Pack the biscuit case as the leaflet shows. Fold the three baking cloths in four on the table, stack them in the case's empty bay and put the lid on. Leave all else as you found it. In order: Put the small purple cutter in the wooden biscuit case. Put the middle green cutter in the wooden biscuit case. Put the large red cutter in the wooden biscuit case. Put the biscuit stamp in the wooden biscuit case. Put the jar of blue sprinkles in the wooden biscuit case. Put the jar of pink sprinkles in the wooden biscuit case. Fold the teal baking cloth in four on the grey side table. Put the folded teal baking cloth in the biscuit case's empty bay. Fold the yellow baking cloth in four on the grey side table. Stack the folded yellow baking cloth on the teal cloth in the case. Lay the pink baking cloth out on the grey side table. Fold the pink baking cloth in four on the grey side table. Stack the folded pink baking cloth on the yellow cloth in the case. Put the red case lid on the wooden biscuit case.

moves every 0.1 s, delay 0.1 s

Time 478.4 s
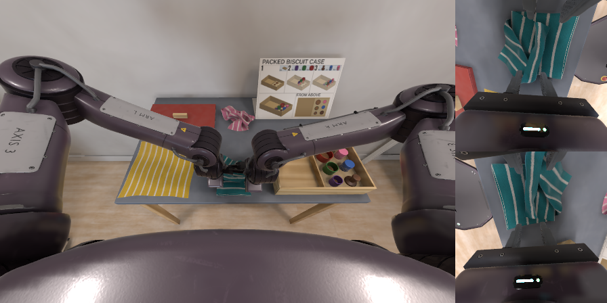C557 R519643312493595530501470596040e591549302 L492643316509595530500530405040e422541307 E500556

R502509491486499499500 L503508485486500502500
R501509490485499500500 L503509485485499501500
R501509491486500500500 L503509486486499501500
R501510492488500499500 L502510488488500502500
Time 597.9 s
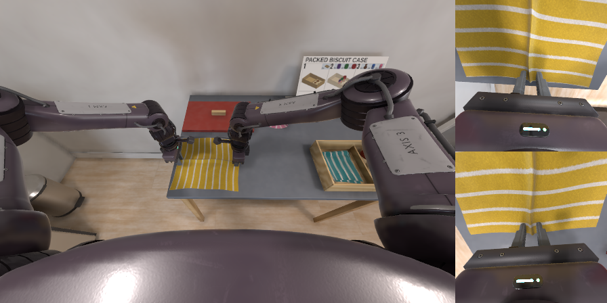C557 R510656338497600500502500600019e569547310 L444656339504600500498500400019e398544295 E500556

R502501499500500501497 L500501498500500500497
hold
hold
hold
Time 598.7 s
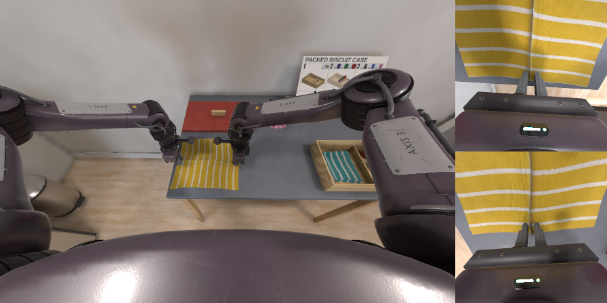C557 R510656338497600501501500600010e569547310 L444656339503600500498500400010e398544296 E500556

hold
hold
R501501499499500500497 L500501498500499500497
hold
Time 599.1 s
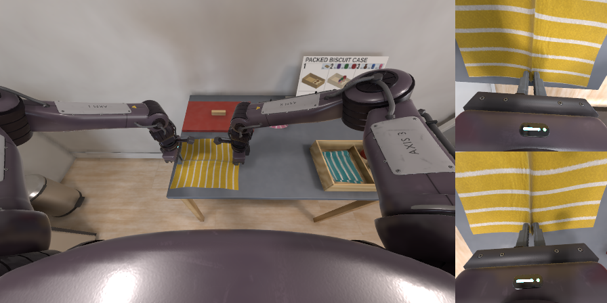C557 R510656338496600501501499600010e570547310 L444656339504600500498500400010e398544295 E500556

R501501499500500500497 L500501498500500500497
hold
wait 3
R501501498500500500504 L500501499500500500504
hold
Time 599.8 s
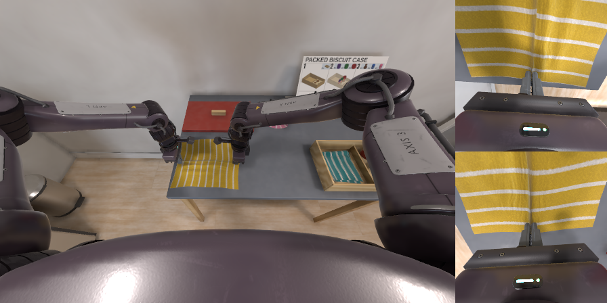C557 R510656338496600500501500600002e569547310 L444656339504600500498501400002e398544295 E500556

hold
hold
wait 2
R501498499 L500498498
R501495499e498495500 L500495498
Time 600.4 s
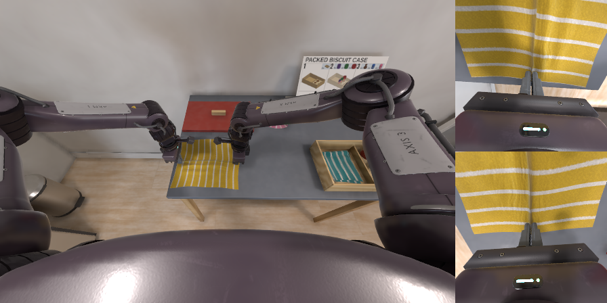C557 R510656338496600500501500600002e569547310 L444656339504600500498501400002e398544295 E500556

R501488499 L500488499
R501482498 L501482499
R501479498 L501479498
R502479499 L501479498
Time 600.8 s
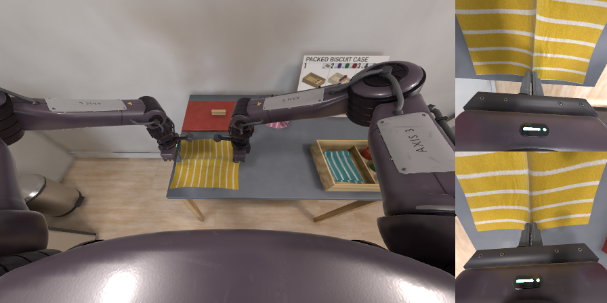C557 R510652338496600500502500600002e570543309 L444652339504600500498501400002e397542293 E500556

R502476500 L502476499
R503473501 L502472498499499501500
R504471500500499500500 L503471497499498501500
R504470500500498500500e502481496 L504471497
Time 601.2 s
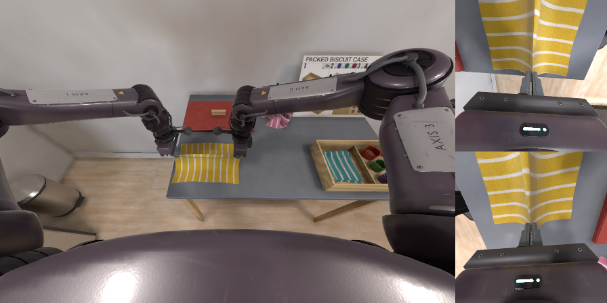C557 R510641338496600500501500600002e573538308 L444641339504600500499500400002e395538291 E500556

R505471500 L504471496500499500500
R507472500500498500500 L505472495500498500500
R510476500500496500500 L509476491500496500500
R513481498500494499500 L514480486500494500500
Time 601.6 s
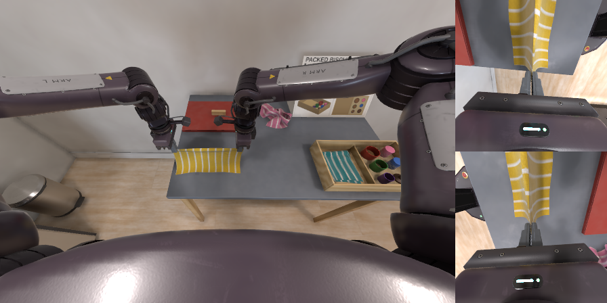C557 R512628339496600500499500600002e576530306 L446628337504600500501500400002e394533289 E500556

R516486497500493499500 L518484482500493500500
R517488498500493500500 L520487481500493500500
R518489497500492500500 L520490480500493500500e507494504
R518490497500492500500 L520490480500492500500e508492504
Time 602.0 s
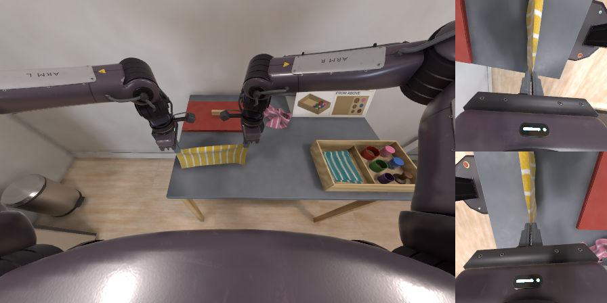C557 R518621338497600500489500599002e581526303 L453621331504600501511500401002e394531288 E500556

R517491497500492500500 L520490480500492500500e511487504
R517491498500492500500 L520491480500492500500e511487504
R517493497500493500500 L520493480500493500500e512492506
R517496497500493500500 L520495481500493500500
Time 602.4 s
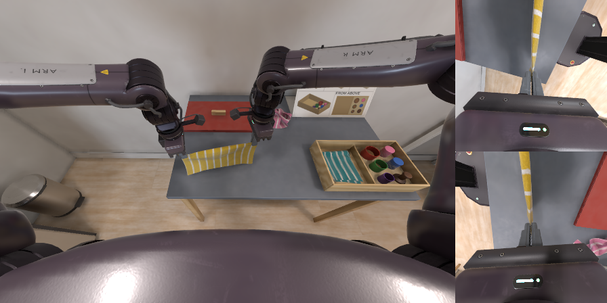C557 R526617338497600499477500597002e587523299 L462617322503600501523501403002e397526289 E500556

R515497498500493500500 L520497483499493500500
R513498498500493500500 L519499484499493500500
R512499498500493499500 L519500483500493500500
R513500498500493499500 L519500483500493500500
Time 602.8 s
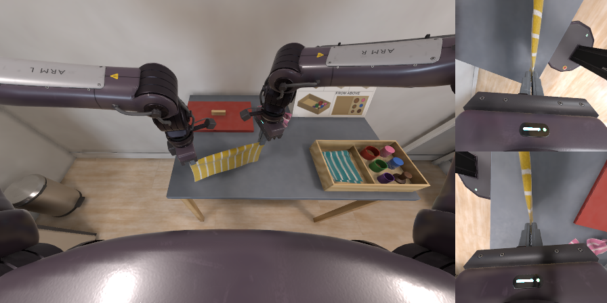C557 R532616337496600499466500594002e592522296 L470616315503600501533500406002e401524293 E500556

R513500497500493500500 L519500483500493500500
R513500497500493500500 L519500484500493499500
R513500498500493500500 L519501484500494499500
R512500498500494500500 L519501484500494500500e518498509
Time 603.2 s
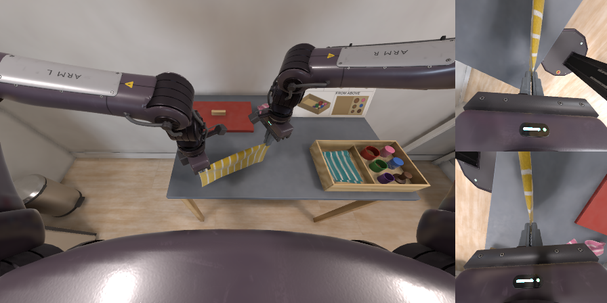C557 R538616336497600498457500590002e595522294 L479616308503600502543500410002e407525297 E500556

R511500498500494500500e504497496 L517500485500494500500e518496508
R510500498500495500500 L514499487500495500500e516493505
R506500499500497500500 L510500491500496500500e513491502
R503499499501498500500 L505500494e508492500
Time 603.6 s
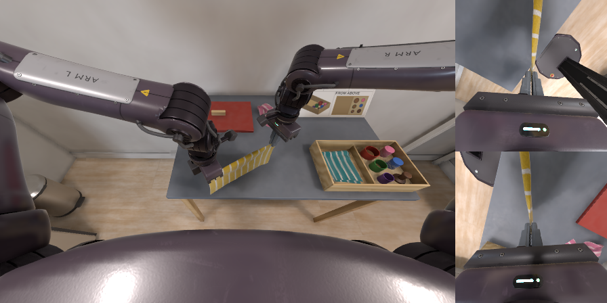C557 R543617336497600498449500586002e598521291 L486617302503600502551500414002e415523300 E500556

R502499499 L502499497500499500500e503496500
Le500499500
L499500499
hold
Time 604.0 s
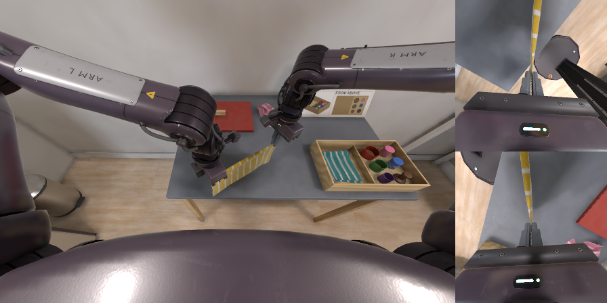C557 R544617336497600498447500585002e599521291 L488617301503600502553500415002e417520300 E500556

hold
hold
R499499499 L498500498
R498499499
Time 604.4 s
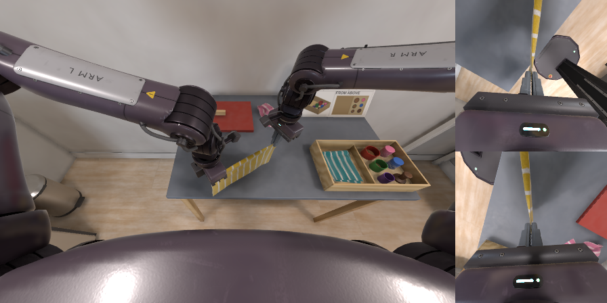C557 R544617336497600498447500585002e599521290 L488617301503600502553500415002e417520300 E500556

L498500499
hold
hold
hold
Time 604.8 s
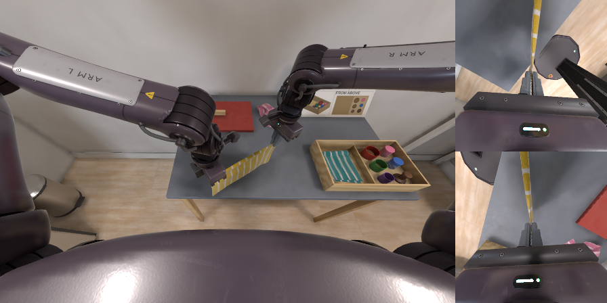C557 R544617336497600498447500585002e598521291 L487617301503600502553500415002e417520300 E500556

hold
hold
hold
hold
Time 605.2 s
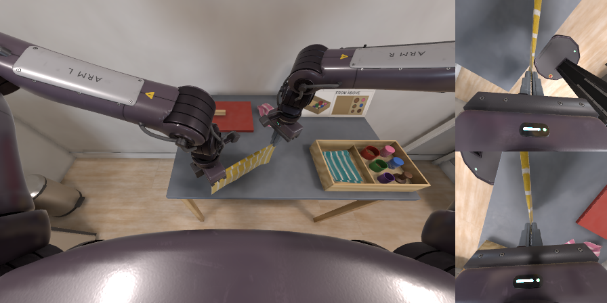C557 R544617336497600498447500585002e598521291 L487617301503600502553500415002e417520300 E500556

hold
hold
R499501501 L498501500
R498503503 L497503502
R496506505 L496507505
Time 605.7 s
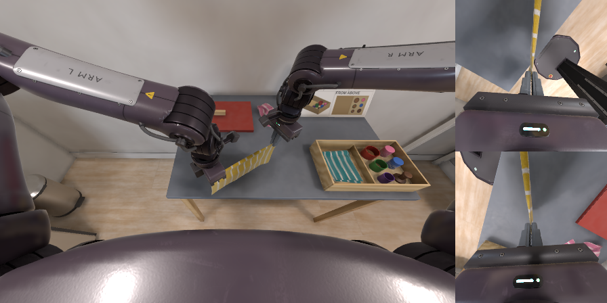C557 R543617337497600498447500585002e598521291 L487617301503600502553500415002e417520300 E500556

R494509508 L494510507
R493511509 L492511509
R493512510 L492512510
R492513511 L491512511
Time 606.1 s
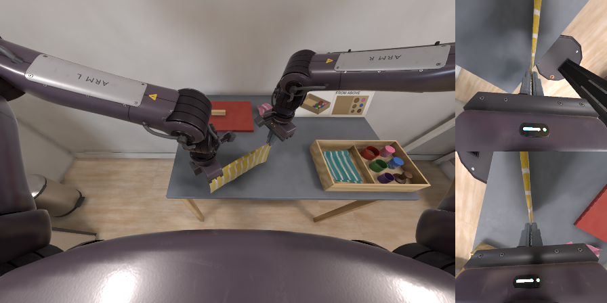C557 R541622340497600498447500585002e595523294 L485622305503600502553500415002e415523300 E500556

R491513512 L491513512
R491513513 L491513513
R492513513 L491513512
R492513513 L491513512
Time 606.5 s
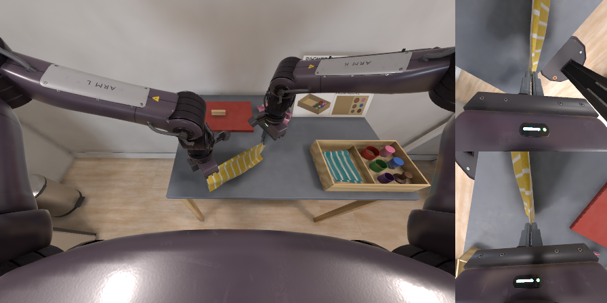C557 R537628346497600498447500585002e589527299 L481628311503600502553500415002e413527300 E500556

R492513512 L491514512e497505501
R492513512 L491514512
R492514512 L492514512
R492515511 L492515511
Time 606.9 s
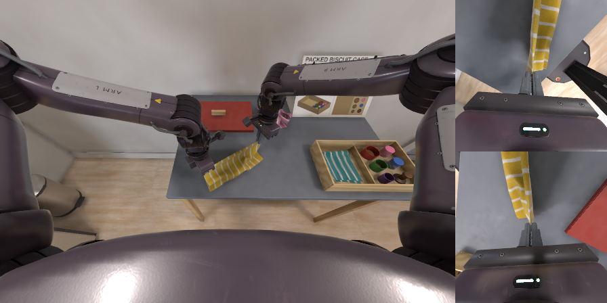C557 R534634352497600498447500585002e583531303 L477634317503600502553500415002e412529301 E500556

R493514511 L492515511
R493514511 L492514511
R493515511 L492514511
R492515511 L492515511
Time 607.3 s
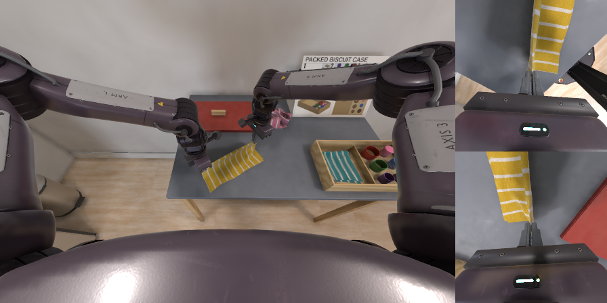C557 R530641358497600498447500585002e576536307 L474641322503600502553500415002e411533301 E500556

R492514511 L492515511
R493514512 L492515511
R493514511 L492514511e504506503
R494513510 L493513510
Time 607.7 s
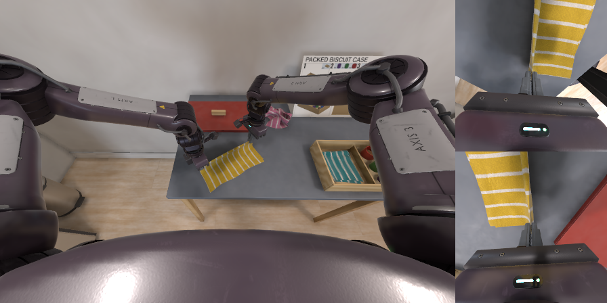C557 R527648363497600498447500585002e569542309 L471648328503600502553500415002e411537302 E500556

R494511510 L494510510
R494509509 L494508509
R495507508 L494507508
R496505506e484516502 L495506507
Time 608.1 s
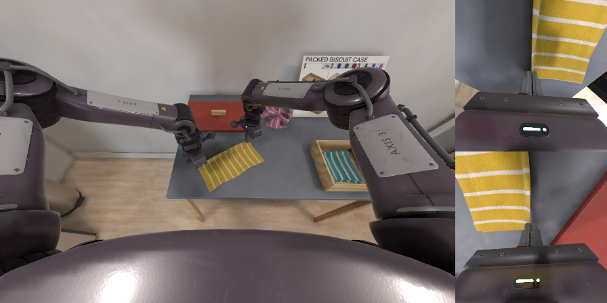C557 R524653368497600498447500585002e561547310 L468653332503600502553500415002e412540303 E500556

R496504505e486516500 L496504506
R498504502e488513501 L498503504
R499502501e491510501 L498502501
R500500500
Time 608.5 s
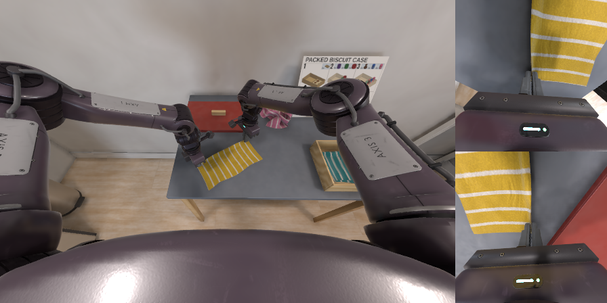C557 R522655370497600498447500585002e557553311 L466655335503600502553500415002e412541303 E500556

L500500499
hold
hold
R501500498500500500510 L500500499500500500510
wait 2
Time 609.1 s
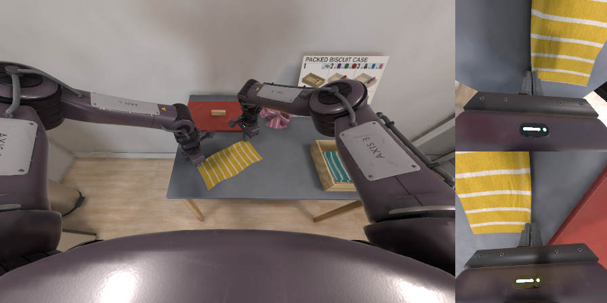C557 R522655370497600498447500585002e556553311 L466655335503600502553500415002e412541303 E500556

hold
hold
hold
hold
hold
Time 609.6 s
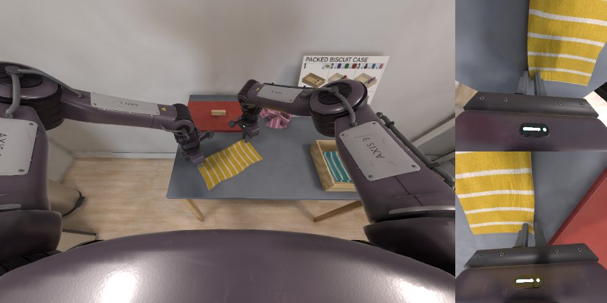C557 R522655370497600498447500585012e557553311 L466655335503600502553500415012e412541303 E500556

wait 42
R500499499500500500509 L500499499500500500509
R500498500 L499499501
R499498501500500500518 L498498503500500500518
R498498503 L498498503
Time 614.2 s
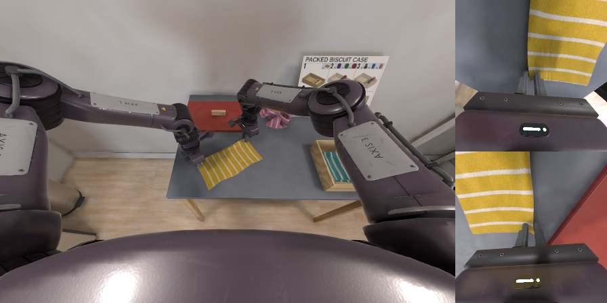C557 R522655371497600498447500585018e556553311 L466655336503600502553500415019e412541303 E500556

R498498503500500500514 L498498503500500500513
R498498502 L498498504
R498499502500500500503 L497498504501500500503
R498499502 L497499503e499505500
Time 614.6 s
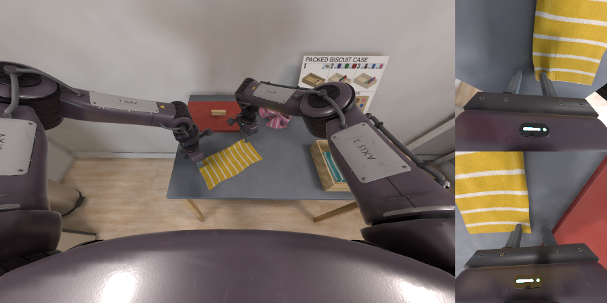C557 R521654373497600498447500585042e552554310 L465655338503600502553500415043e412541303 E500556

R498498501 L498499503
R500498501 L499499502
R500498499 L500498500
R501495498 L500495499
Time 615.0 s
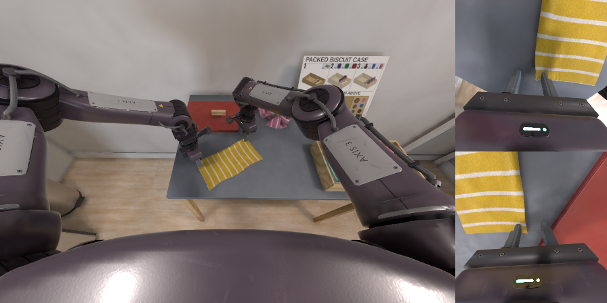C557 R520654375497600498447500585042e549556310 L464654339503600502553500415042e411542303 E500556

R501491498 L500491499
R502489497 L500489499
R502489497 L501488499
R501490498 L501490499
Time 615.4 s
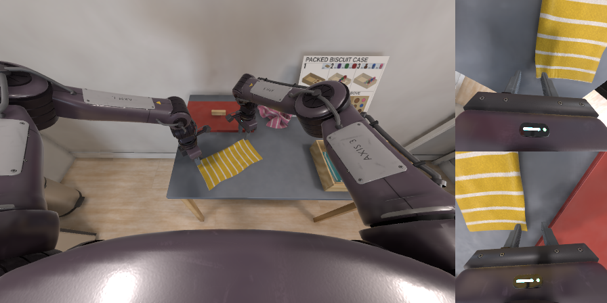C557 R520651375497600498447500585042e549554310 L463651339503600502553500415042e410540302 E500556

R501492497 L500492499
R501495497
hold
hold
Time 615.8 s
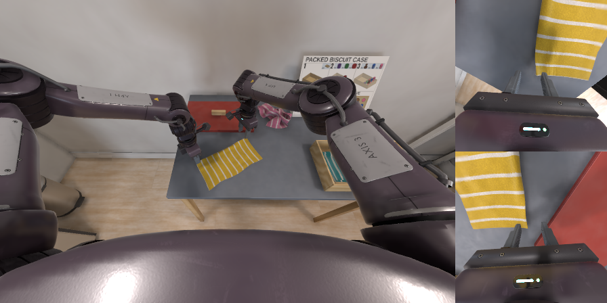C557 R519648375497600498447500585042e550551310 L463648339503600502553500415042e410539301 E500556

L501499499
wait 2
R502499496 L501499499
L502499499
R502499497
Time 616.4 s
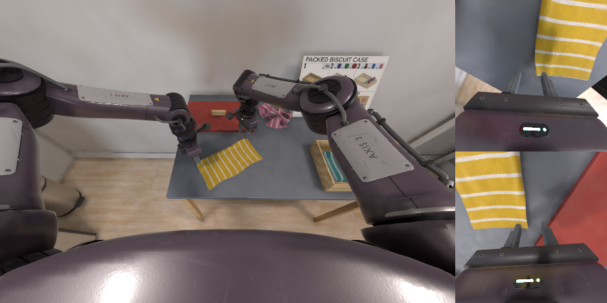C557 R520648374497600498447500585042e551551310 L464648339503600502553500415042e410539301 E500556

L501499499
hold
hold
R501499494500502500500 L502499501500502500500
R501499490500505500500 L503498503500505500500
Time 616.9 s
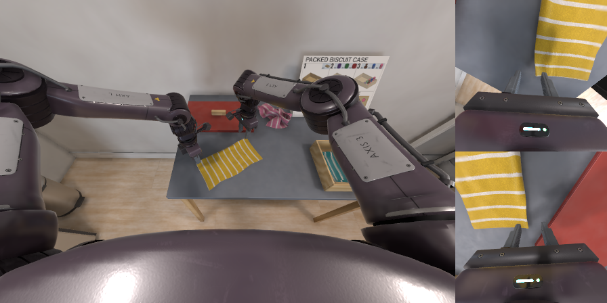C557 R520648374497600498447500585042e551551310 L464648339503600502553500415042e410539302 E500556

R501499484500510500500 L506498505500510500500
R500499478500514501500 L508498507500514500500
R500498475500516501500 L509498508500516500500
R500498475500517500500 L509498509500516500500
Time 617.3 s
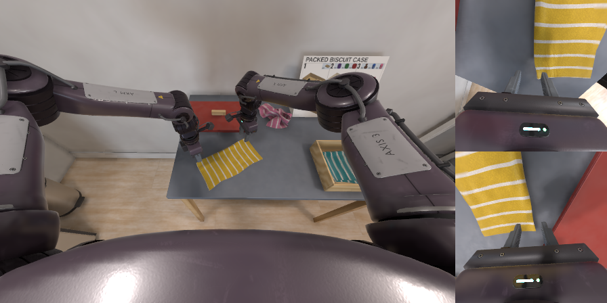C557 R520648368497600499460500591042e560549310 L466648342504600501540500408042e413538303 E500556

R499498475500517500500 L508498509500517500500
R498499475500516501500 L508498509501517499500e511505505
R498498475499516501500 L509498509501517499500e511506505
R498498475499517501500 L509499508500517500500e514501505
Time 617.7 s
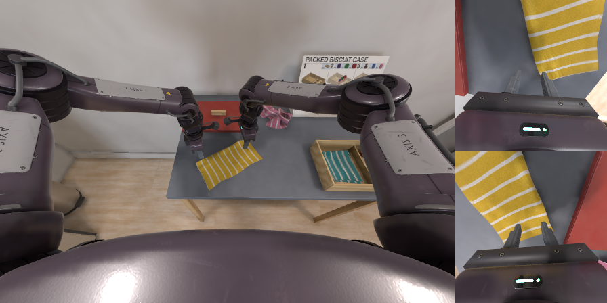C557 R519647358496600500484499599042e571550309 L470647346505600501516500401042e417538305 E500556

R499498475500517500500 L509499507500516500500
R499499476500517500500 L510499506500516500500
R497499477500517501500 L511498505500517499500e512503504
R496500479499517501500 L510499504501517499500e511507504
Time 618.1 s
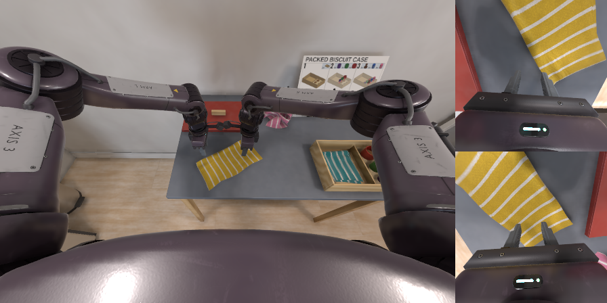C557 R518647348495600501510499599042e578551307 L474647350505600499490500400042e423538307 E500556

R495499483499517500500 L511500503500517500500e513506504
R495500485500516500500 L511500502500516500500e516503504
R494500486500516500500 L512500501500516500500
R495500486500517500500 L512500500500517500500
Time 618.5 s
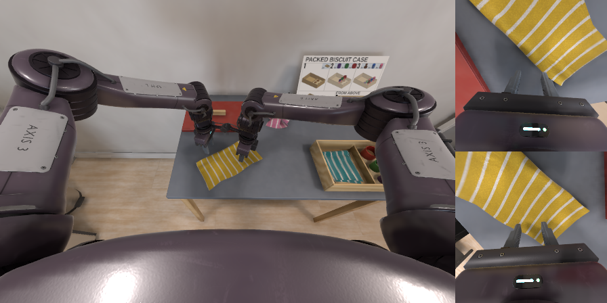C557 R516647340495600502535500594042e581553306 L479647352505600498465500406042e428539308 E500556

R494500486500517501500e500502500 L513500500500517499500
R494501486500517501500e500503500 L513500499500516499500e513508503
R493500486500517500500 L512500498500516500500
R493500486500517500500 L513500498500517500500
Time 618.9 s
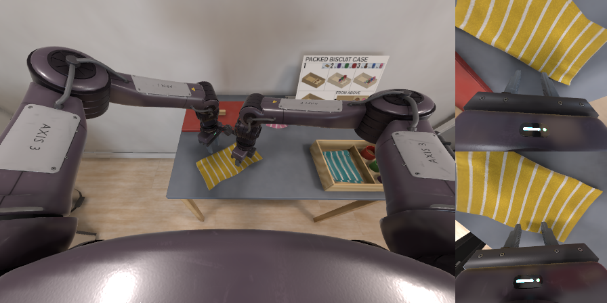C557 R513647334495600504558500581042e582555306 L484647353505600496442500418042e433540309 E500556

R494501486501516500500 L512500498500517500500
R494501486501516500500e495499502 L513500498500517499500
R494501487500517500500e493494503 L512501499500517499500e515504501
R494502489500516501500e495499502 L510503499500515500500e512509502
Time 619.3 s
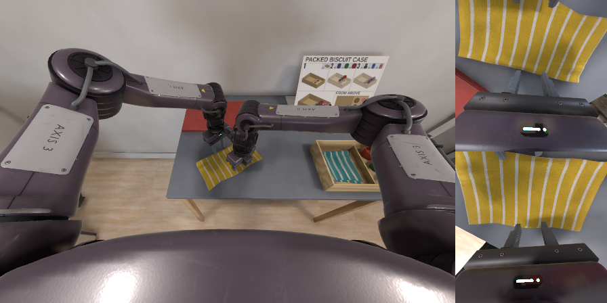C557 R511648329496600506577499564042e581557306 L490648352504600495423500436042e440540310 E500556

R496506492500510501500 L506506498500509500500
R498509495 L503509498
R499507498 L501507499
R500504499 L500504499
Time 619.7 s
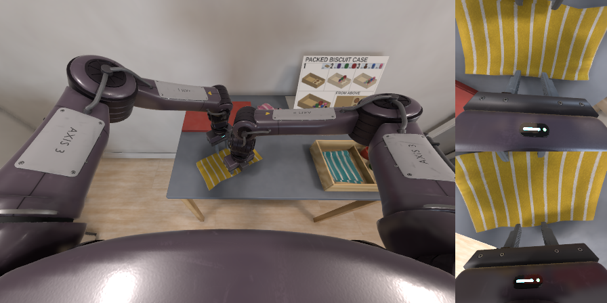C557 R509651325496600506586500551042e579557306 L493651352504600494414500449042e443543310 E500556

R500502499 L499501499
hold
hold
hold
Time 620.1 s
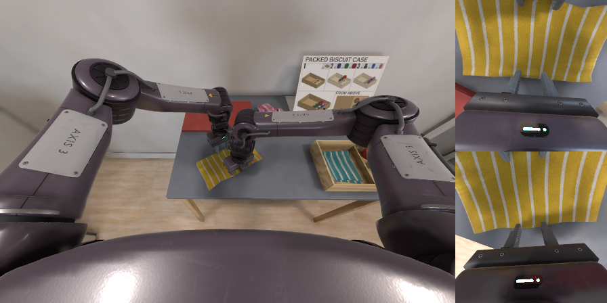C557 R509652325496600506586500551042e579558306 L493652352504600494414500448042e444544310 E500556

hold
hold
R499499500 L499499499
R499499501
hold
L499500498
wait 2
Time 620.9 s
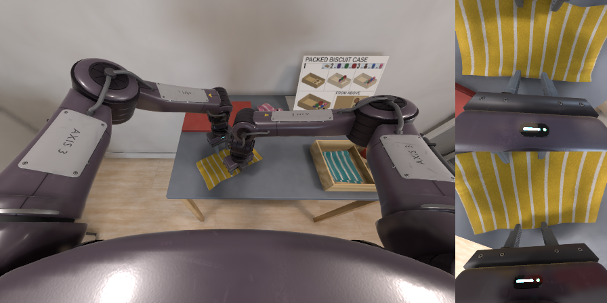C557 R509652326496600506586500551042e579558306 L493652352504600494414500448042e443544310 E500556

R500500499 L500500499
R500502498 L500502499
R500504498 L499504500
R500506499501500500500 L499505500
R501506499 L500506500
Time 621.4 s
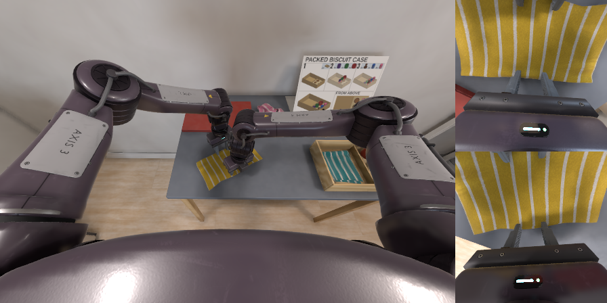C557 R509653326496600506586500551042e579559306 L493653352504600494414500448042e444545310 E500556

R501506498 L500506499
R500504498 L500504499
R500503499 L499502499
L499502499e501508501
